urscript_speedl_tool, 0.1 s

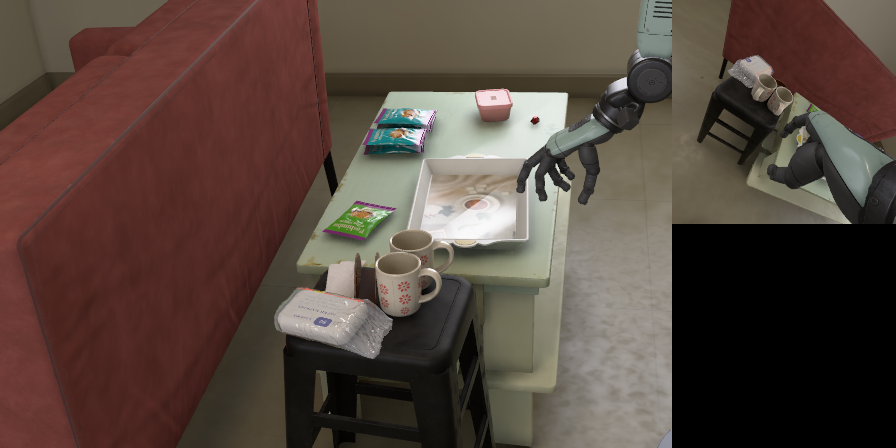R 317 728 1361, -4 100 -4, -95 -2 30, 68, tips 19 21 125, 21 84 125, 4 124 122, -12 50 119, -22 44 102. Camera 1409, -4 48 88, 100 9 0

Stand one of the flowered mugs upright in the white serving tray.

speedl(in_tool([0.026, 0.137, 0.085, -0.24, 0.62, 0.59]), a=5)
rq_move(74)
set_thumb([0.000, 0.000, 0.000])
set_index([0.000, 0.000, 0.000])
set_middle([0.000, 0.000, 0.000])
set_ring([0.000, 0.000, 0.000])
set_little([0.004, -0.019, -0.019])
